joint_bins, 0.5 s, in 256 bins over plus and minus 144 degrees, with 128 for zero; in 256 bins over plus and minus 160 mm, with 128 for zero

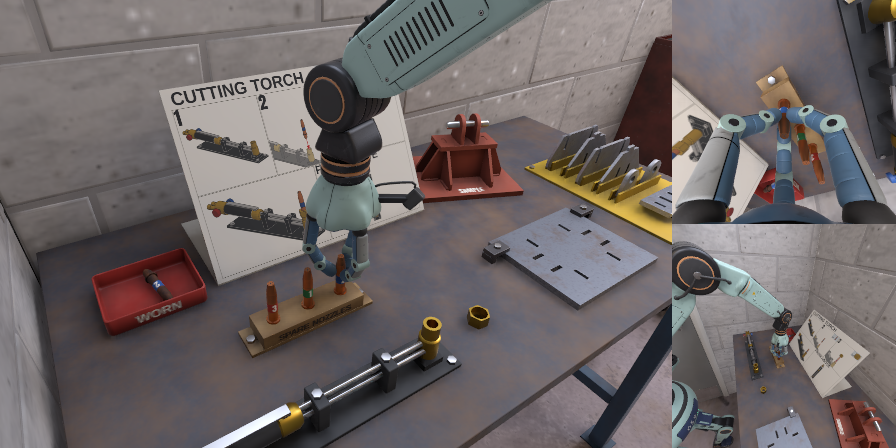R joints -28 29 94 -6 49 -101, 449 247 75, 0 0 -100, -68 74 0, 8, tips 0 -12 146, 11 6 146, -11 7 146. Torso joints 227. Base. Camera -10 422 497, 77 -28 -58, -32 -95 2

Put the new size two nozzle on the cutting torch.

128 126 127 128 132 128 0 128 128 128 128 128 128 129 128 128 128 128 128 128
